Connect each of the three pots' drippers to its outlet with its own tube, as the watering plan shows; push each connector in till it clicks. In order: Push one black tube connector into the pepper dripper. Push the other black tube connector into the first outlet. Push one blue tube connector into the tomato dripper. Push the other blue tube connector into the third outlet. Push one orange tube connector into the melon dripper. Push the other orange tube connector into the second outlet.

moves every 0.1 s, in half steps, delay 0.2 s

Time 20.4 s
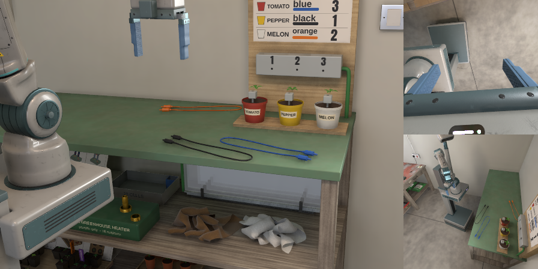C520 R474549510500600499587500451110e389486487

hold
B495500495
B484500484
B467501467
B453502452
B443503442
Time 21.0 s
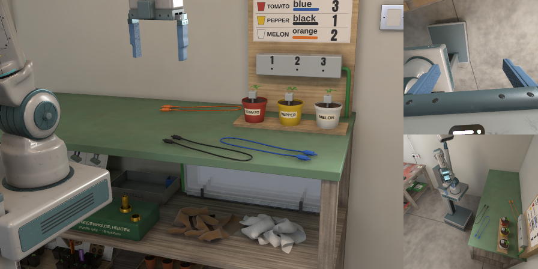C520 R471549503500600499585500448110e386486482

R498500497 B440503440
B442503443
B451502452
B464501465
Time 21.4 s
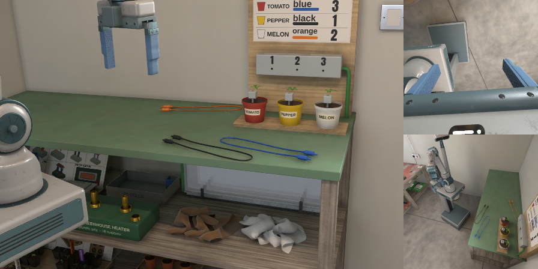C520 R459549473500600499577500436110e374486468

R503500505 B481501482
B496500491
B505500488
B510500475
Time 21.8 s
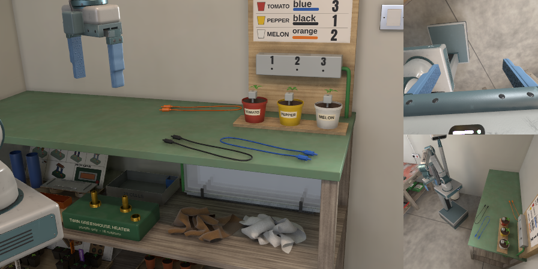C520 R450549456500600500571500429110e362486456

B514500459
B518499447
B521499436
B524499428
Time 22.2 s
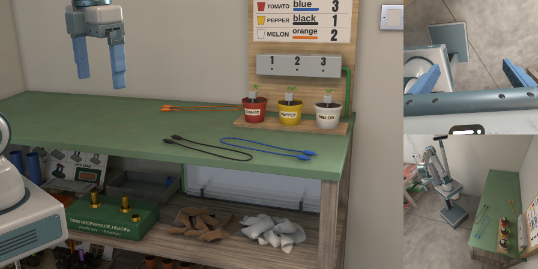C520 R452549452500600499564500423110e365486460

R499500498 B526498422
B528498417
B528498414
B528498415
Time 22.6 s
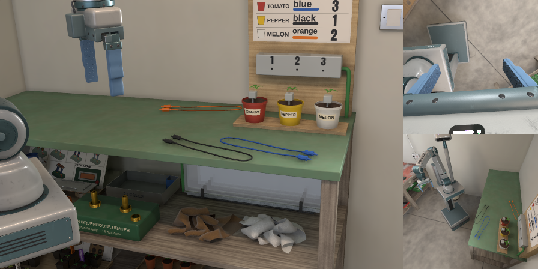C520 R455549441500600499546500411110e371486467

B528498416
B527498421
B524498429
B521499437
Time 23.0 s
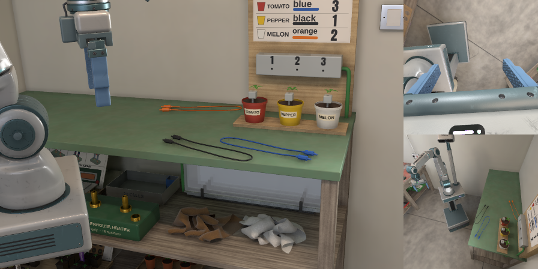C520 R455549430500600499528500404110e377486472

B517499449
B514499460
B509499472
R500500500 B505500486
